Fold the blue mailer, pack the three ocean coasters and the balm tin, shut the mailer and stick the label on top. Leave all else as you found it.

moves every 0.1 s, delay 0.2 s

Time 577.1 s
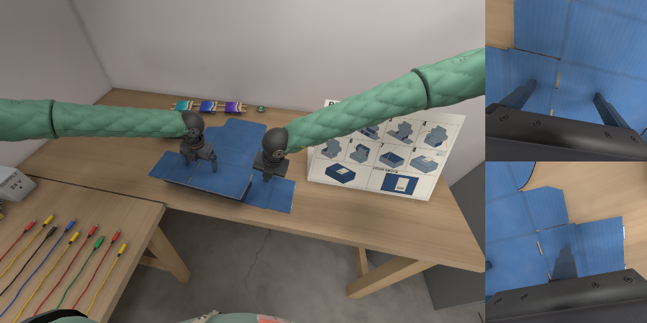C548 R525659374496599509595507469000e632538346 L458664389500600500595500469110e349567340 E502548

R520511524494500497500
R509515514
R502511505
R500503501500500500500
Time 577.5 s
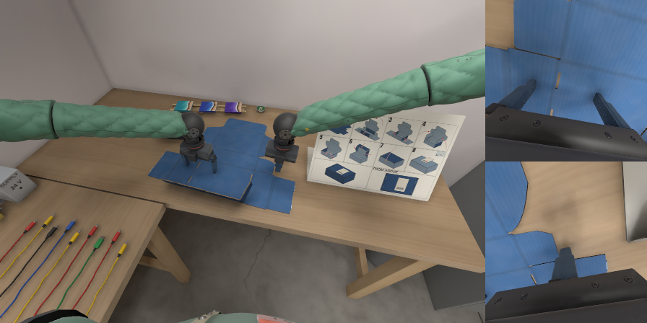C548 R534663385500600500595500468000e634539345 L458664389500600500595500469110e349567340 E502548

hold
hold
hold
hold
hold
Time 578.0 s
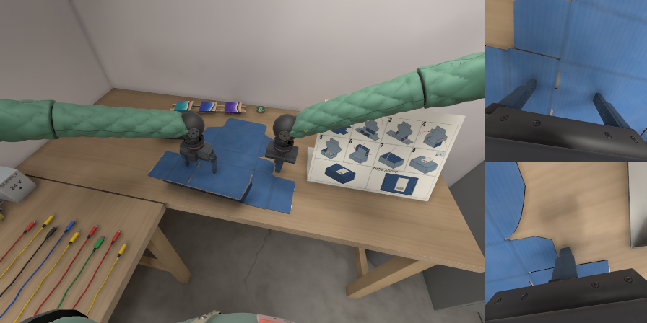C548 R535665386500600499595500468000e633542346 L458664389500600500595500469110e349567340 E502548

R499500500
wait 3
R495500501
R491500502
R493500501
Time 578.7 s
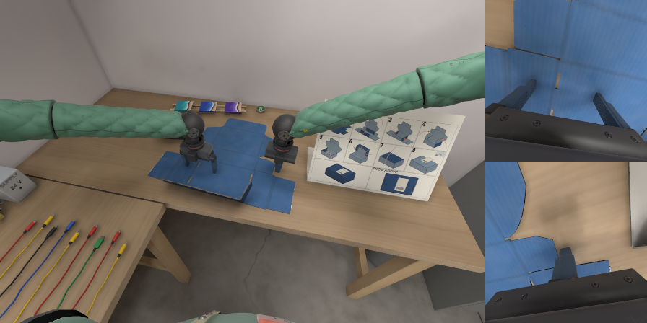C548 R535665386500600499595500468000e633542346 L458664389500600500595500469110e349567340 E502548

R497499500
R497495500e494498503
R496488501
R493481501
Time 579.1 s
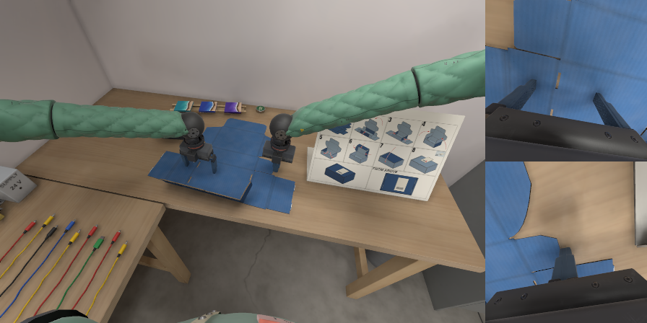C548 R532665386501600499595499468000e630541347 L457664389500600500595500469110e349567340 E502548

R490477502
R485476504
R480477506
R474482508
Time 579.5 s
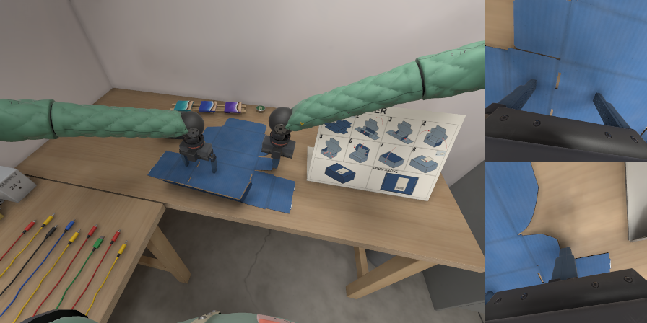C548 R530656387501600499595499468000e630536347 L457664389500600500595500469110e349567340 E502548

R471490509
R469498509e473502515
R471500509
R473503508
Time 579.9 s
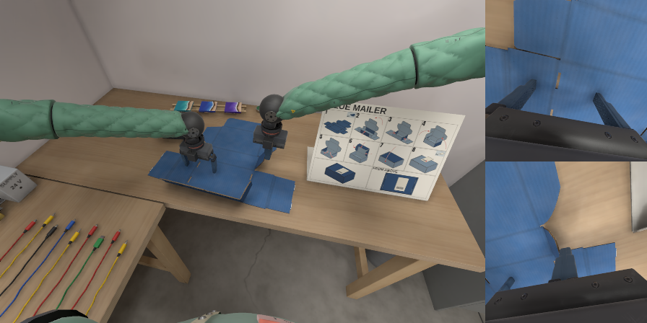C548 R520650391500600499595499468000e622534352 L458664390500600500595500469110e349567340 E502548

R476508507
R478512506
R482516505
R487519504
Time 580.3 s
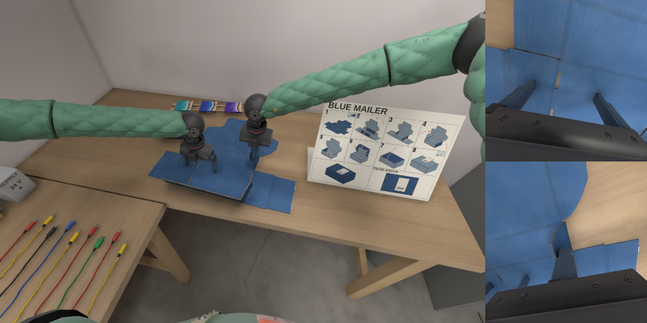C548 R510652394500600499595500468000e614536356 L458664389500600500595500469110e349567340 E502548

R491517501500500500540
R493505492500500500540
R494491481501500500540e496495501
R496485472501500500540e500489499
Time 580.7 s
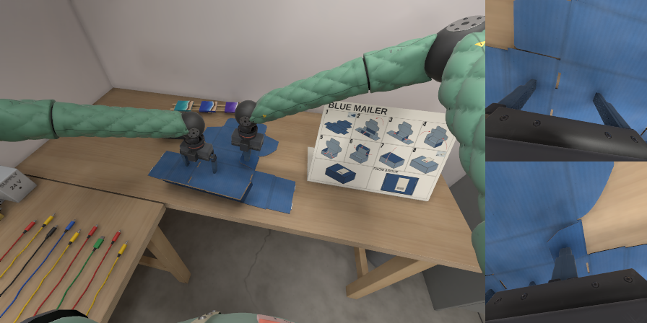C548 R504659396500600499595499468005e607542359 L458664389500600500595500469110e350567339 E502548

R498488467500500500540e504492498
R501493471500500500540e505496498
R503498478499500500524e503500499
R505502483
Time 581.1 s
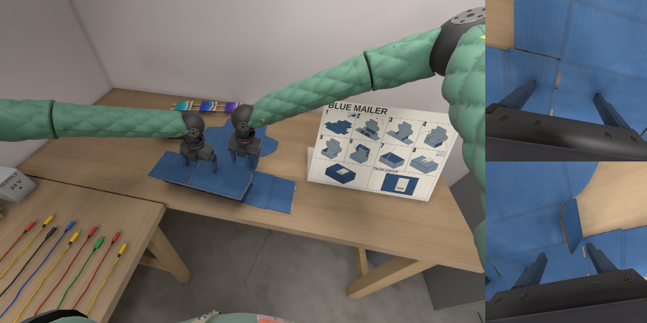C548 R501655385500600500595500468086e608537358 L458664389500600501595500469110e350567339 E502548

R506504485
R504506486
R499507487
R496510484
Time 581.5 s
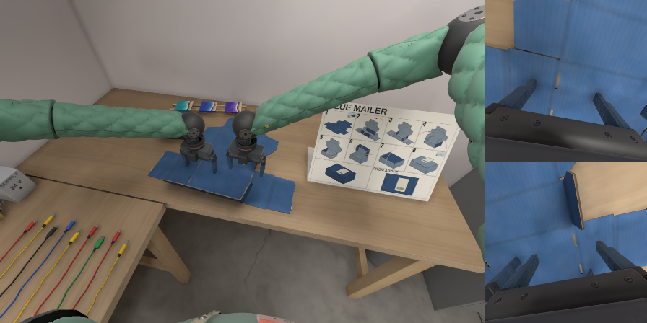C548 R503656376500600499595499468110e610537358 L458664389500600500595500469110e350567340 E502548

R495512481
R495511483
R496509488
R499508492
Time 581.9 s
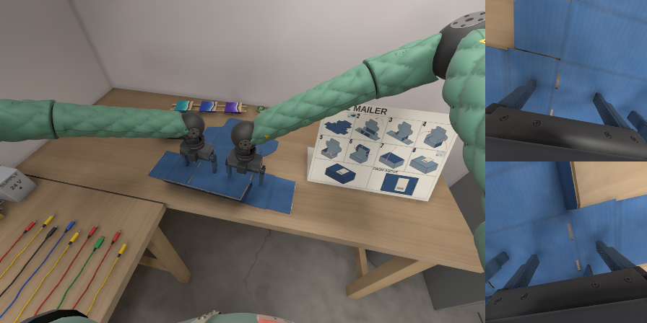C548 R501661369500600499595499468110e607540359 L458664389500600500595500469110e350567340 E502548

R500507497
R501507499
R501509499
R501513499500500500500e496509502
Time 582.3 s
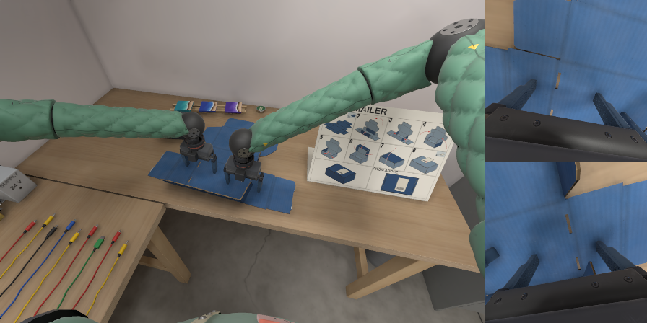C548 R500664367500600499595500468109e607542359 L458664389500600500595500469110e350567340 E502548

R501515499e493509503 L500512498500501501474
R501516499e497513502 L500501498
Re497513502 L499485498500501501460
L499462498500501500460
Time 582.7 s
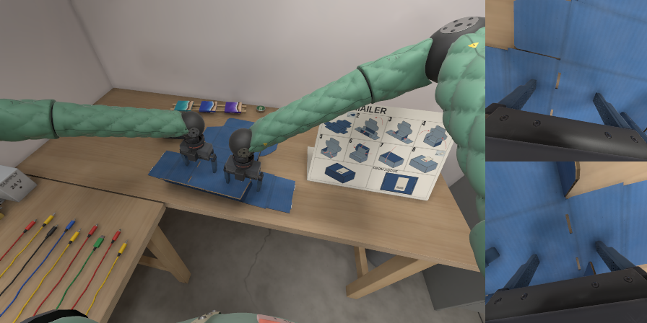C548 R500665368500600500595500468109e606542360 L458665390500600501595500469110e350568340 E502548

L497445498501500499460
L490447489502500498460e481478484
L482455480503501495460e471480472
R501516499 L474470470505501492471
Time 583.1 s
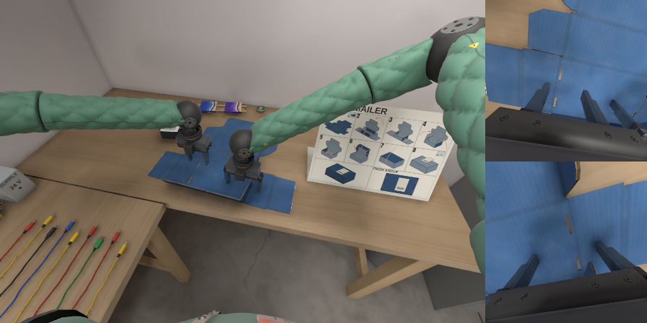C548 R500664367500600500595500468109e606541359 L456648388501600501595499468038e343559335 E502548

L468484462506501490500
L465493457507501488500
L466498458507502488500
L468505459507502489500
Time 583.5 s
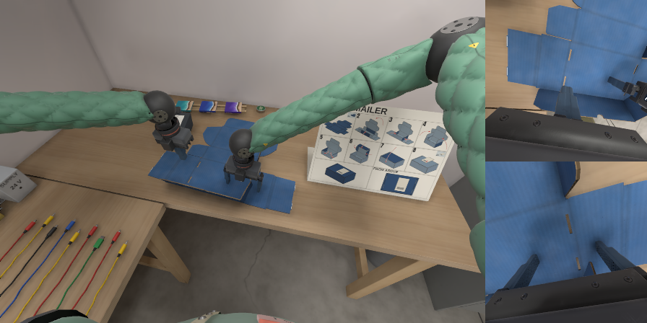C548 R500664367500600500595500468109e607541359 L444636375514599509594490466000e323557310 E502548

L472514463507501490500
L482531476504500493500e483505459
L494545492502500496500
L504546506
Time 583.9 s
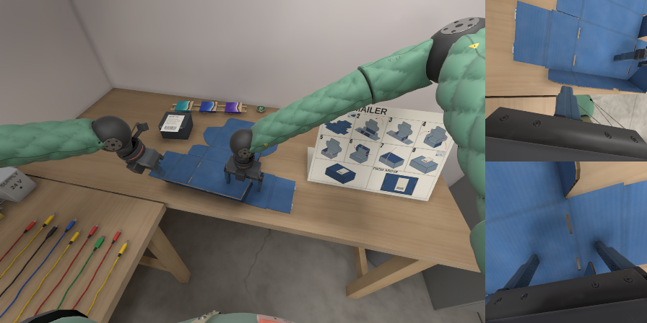C548 R501664367500600500595500468109e607542360 L432639360528594518591480463000e312559286 E502548

L508537515
L507521523
L503505529
L507499531e513500528
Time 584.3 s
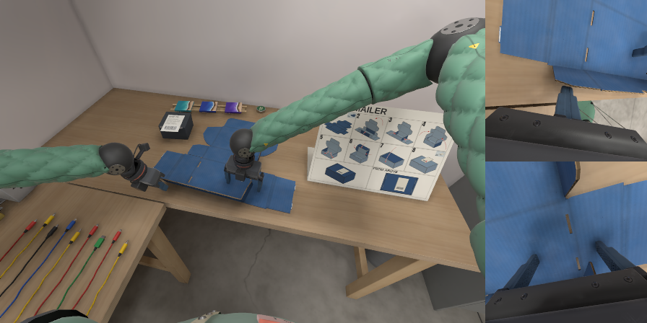C548 R501664368500600500595500468109e607542360 L432658361532593520590477463000e313564289 E502548

L516498529
L525498525
L530500517
L534499507
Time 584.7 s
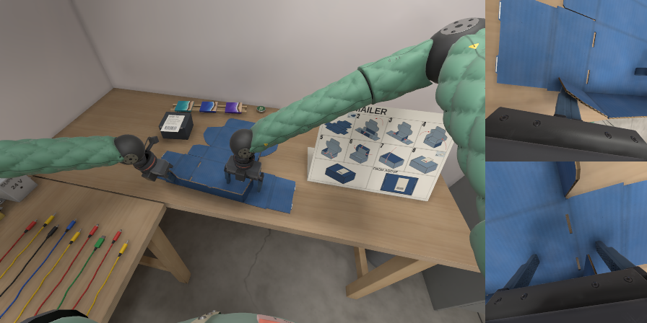C548 R501664368500600500595500468109e607542360 L437660375532593520590477463000e320566303 E502548

L534499498
L530499489e513505520
L526499482
L520498479
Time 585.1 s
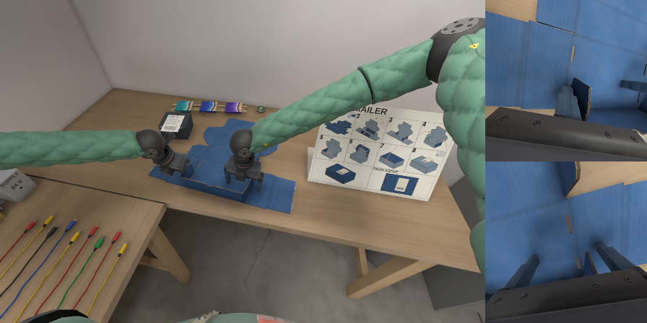C548 R500664367500600500595500468109e607542360 L450660377532593520590477463000e327569314 E502548

L514499480
L507499487
hold
hold
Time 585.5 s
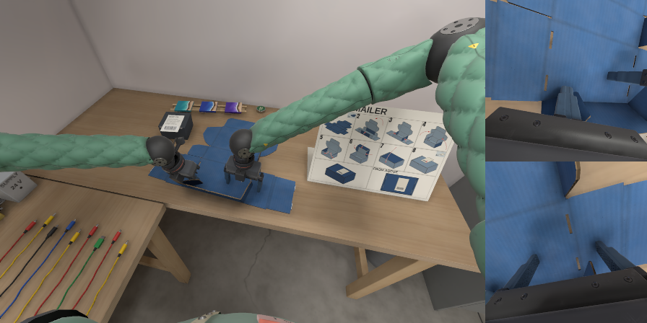C548 R500664367500600500595500468109e607542360 L457660370532593520590477463000e328570315 E502548

hold
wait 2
L500501500
hold
hold
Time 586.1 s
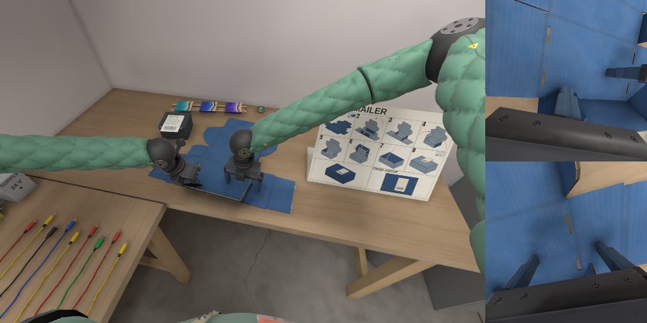C548 R500664367500600500595500468109e607542360 L458660369532593520590477463000e328571315 E502548

hold
L494499512
L486499525499500501500
L477498531497500504500e503490506
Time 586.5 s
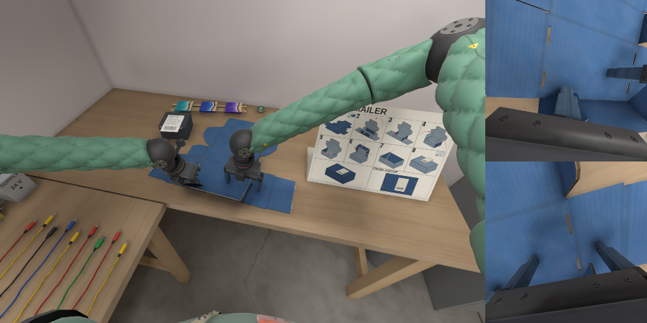C548 R500664367500600500595500468109e607542360 L458660369532593520590477463000e328571315 E502548

L471497534495499508500e507487512
L471496540493498511500e513488520
L476497543492498513500e520492528
L484498549493499513500e528494536
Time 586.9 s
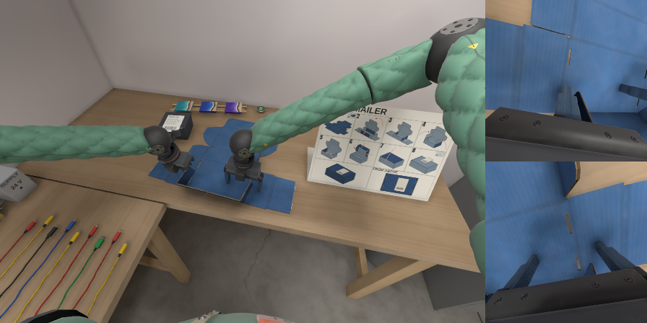C548 R500664367500600500595500468109e607542360 L448660382526595516591481464000e329567317 E502548

L490500552494499511500e533496539
L493501552494499510500e534497538
L495503546495499509500e534502534
L499510532497500506500e528506526
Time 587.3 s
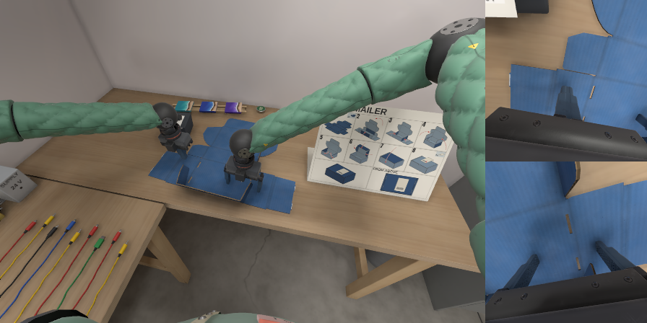C548 R500664367500600500595500468109e607542359 L440660405507600504595495468000e342563333 E502548

L503515514499500503500e520509517
L507511503e513508511
L510502498
L509500497
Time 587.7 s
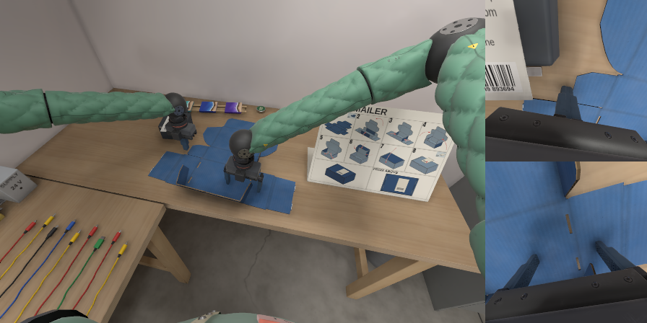C548 R500664367500600500595500468109e606542359 L439665417500600500595500468000e350565340 E502548

L507499497
L507494497
L508488497
L510482496
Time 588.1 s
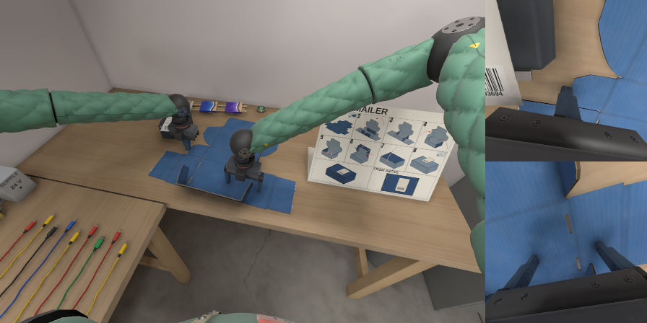C548 R501664367500600500595500468109e607541359 L441664417498600501595502469000e351564341 E502548

L513478495
L518477493
L523478492e509493508
L528484490
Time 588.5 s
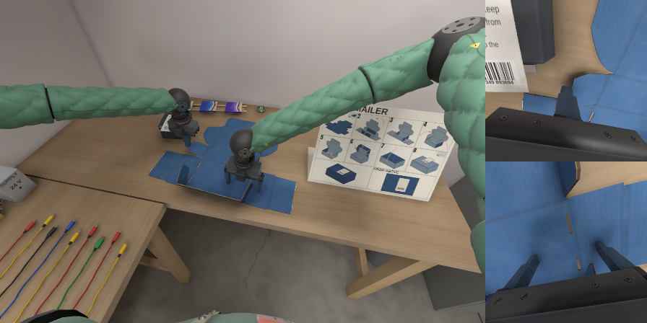C548 R501664367500600500595500468109e607541359 L442658416498600501595502469000e351562340 E502548

L531491489
L531498490
L529499491
L527504490e517504513
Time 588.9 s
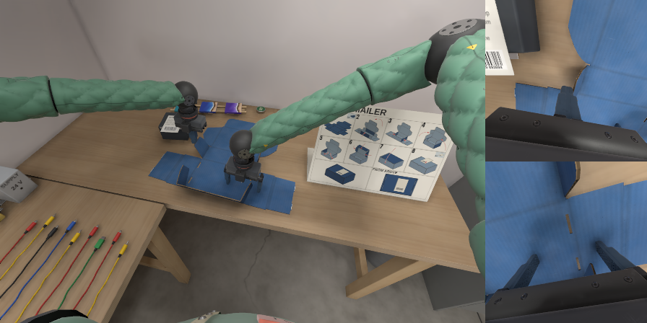C548 R500665367500600500595500468109e606542359 L453650413499600500595501468000e355559345 E502548

L526508490
L523512492
L520515493
L516519494
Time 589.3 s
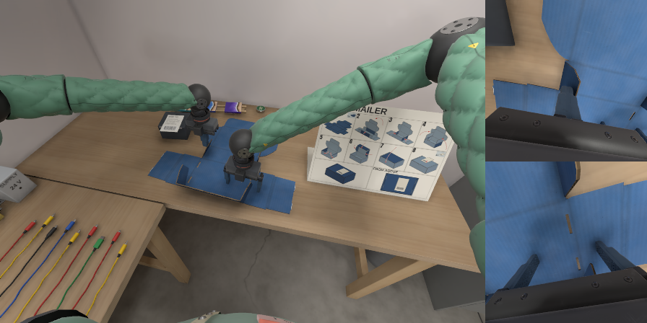C548 R500664367500600500595500468109e606541359 L464652409499600500595501468000e361561349 E502548

L511518496500502500540
L506506499500512500540
L501493501500523500540e504496503
L498487502500530500540e500491501
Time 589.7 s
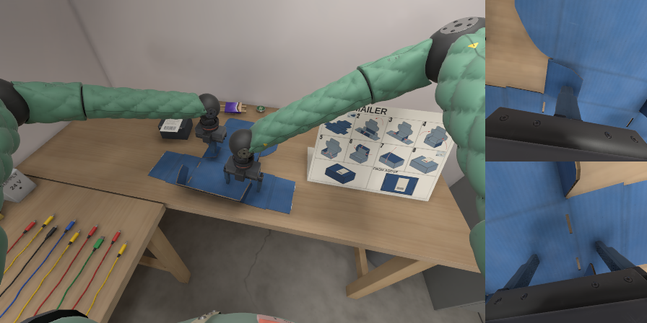C548 R500664367500600500595500468109e606541359 L470660407499600500594501465005e364565351 E502548

L496486501500535500540e500490501
L494489501500536500540
L492493502500536500533
L491497503500537500500
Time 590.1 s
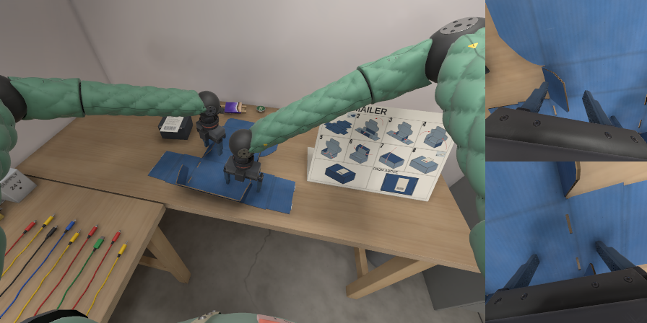C548 R500664367500600500595500468109e606541359 L469656408500600501572501431077e364561351 E502548

L489499504500537500500e500498500
L488501504500537500500e497497498
L488502503500535500500e499501499
L487504503500534501500e499503499
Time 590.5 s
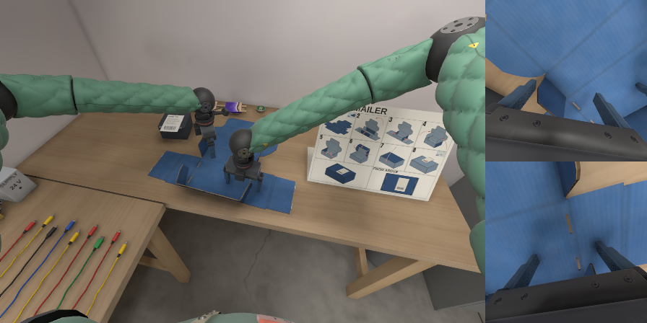C548 R500664367500600500595500468109e606541359 L464654410500600500517500402110e360558349 E502548

L488504503500531500500e497502498
L491503497500519500500
L494501491
L498499493
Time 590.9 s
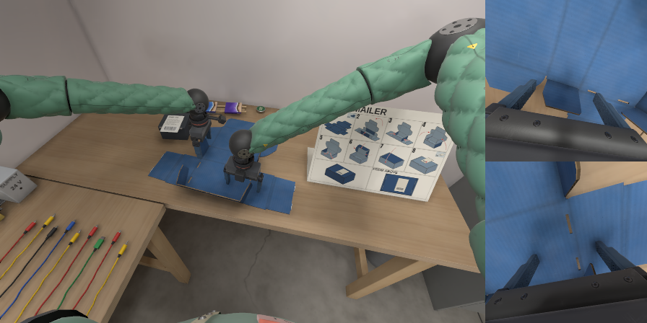C548 R500664367500600500595500468109e606541359 L459656411501600500470500405110e358558347 E502548

L500500497500500500500
hold
hold
L500498495498500501500
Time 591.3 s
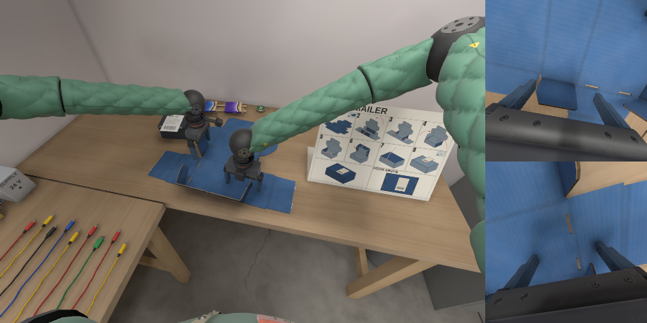C548 R500664367500600500595500468109e606541359 L458656409501600500468500405110e356558346 E502548

L498497491497500501500
L498493491496500501500
L498489491495500502500
L498486489494500503500
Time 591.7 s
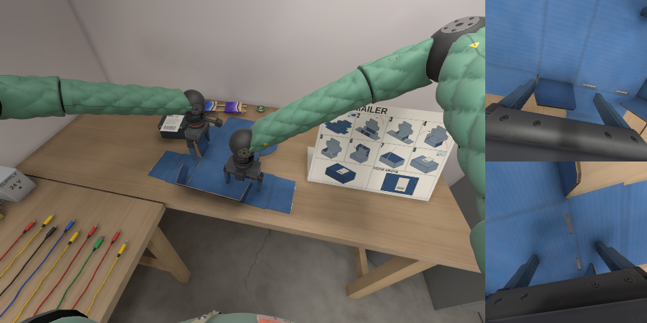C548 R500664367500600500595500468109e606541359 L457655407500600498468498405110e356557346 E502548

L497484486492500503500
L496484484492500502500
L495485482492500502500e501493501
L494487479492500503500
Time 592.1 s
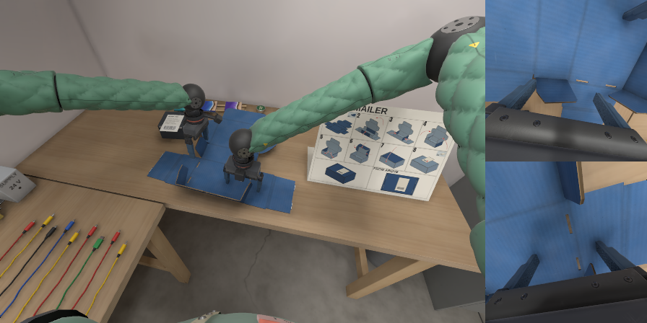C548 R500664366500600500595500469109e606541359 L456648403497599490468490406110e355554345 E502548

L493489478493500503500
L493494477
L493498476496500501500
L493501476
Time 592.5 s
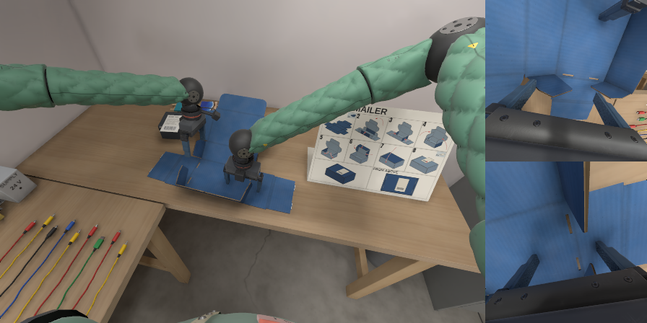C548 R500664367500600500595500469109e606541359 L454643397495599484468483407110e353551344 E502548

L493504476
L493507477
L494510479498499501500e495504496
L495512484502499499500e493504494
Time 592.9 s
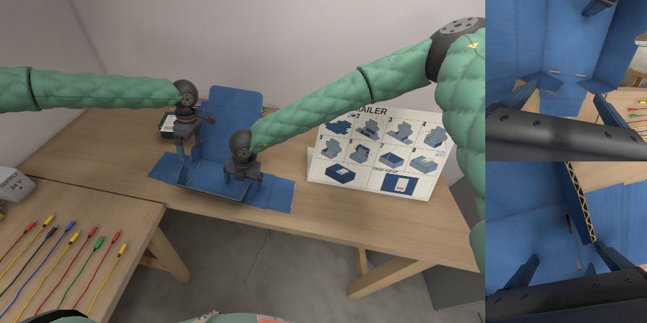C548 R500664367500600500595500469109e606542360 L451642388495598483468482407110e347551339 E502548

L497513491506500498492
L498511496504500499500
L500509499499500500480
L501509501
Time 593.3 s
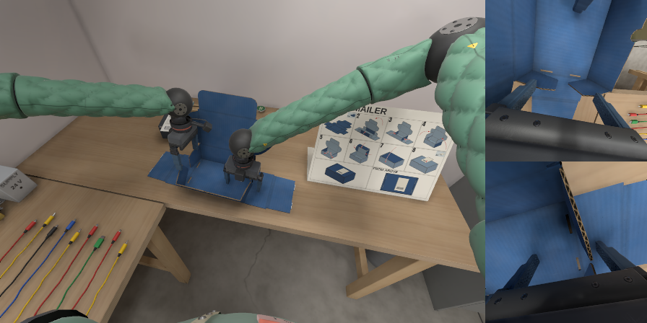C548 R500664367500600500595500469109e606542360 L449644384497600491468491406109e343551335 E502548

L501508501499500501489
L501509502500500501500
L502508501500499500490
L501509501501499499500
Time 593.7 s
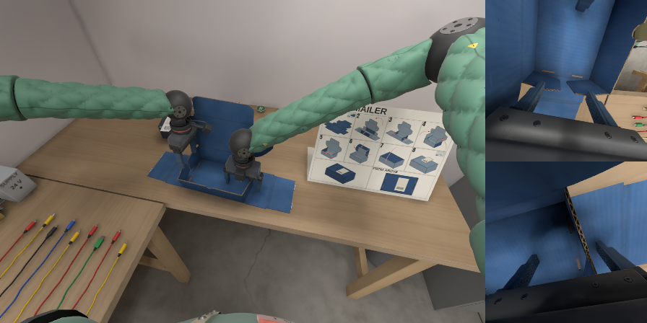C548 R500664367500600500595500469109e606542360 L450645385498600492468491406077e344552336 E502548

L501508500501500499494
L501509500502500500500
R502513499500501500496 L501509499501500500500
R502501499 L500511499500500500500
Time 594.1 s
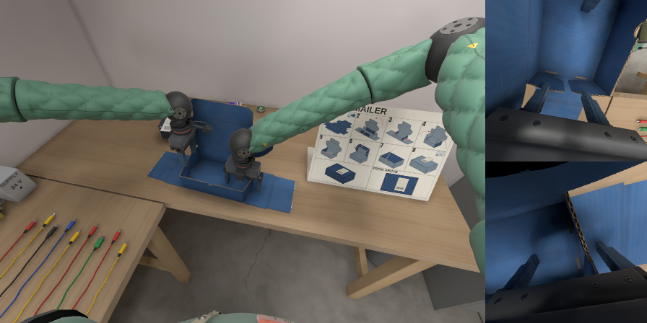C548 R500664367500600500595500469109e606542360 L450646386499600496468495405060e343553335 E502548

R502483499500501500486 L500514498
R502459499 L500516498
R504443498500500500491e512465491 L500518497
R517447494e521467486 L500519497
